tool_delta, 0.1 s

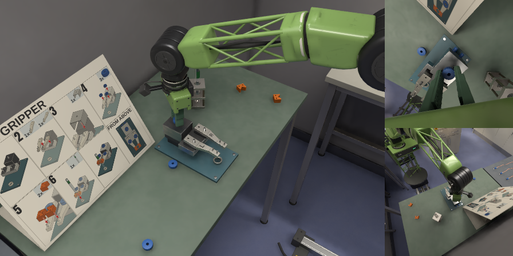R -52 750 728, 0 100 0, -36 0 93, 24. Base. Camera 844, -1 73 68, 100 1 0

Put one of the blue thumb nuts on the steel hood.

R500500500500500541476 B500500500
